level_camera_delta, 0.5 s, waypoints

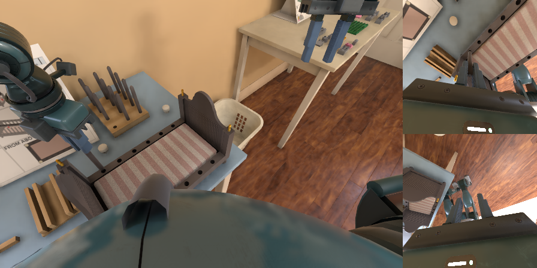R 240 204 365, -1 97 -25, 100 0 -4, 35. L -257 331 227, -1 100 0, 96 1 -29, 11. Base. Head -12 52. Camera 503, 0 79 61, 100 0 0

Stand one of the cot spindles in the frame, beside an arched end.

R500500500500500500500 L499531499501500499489 B500500500
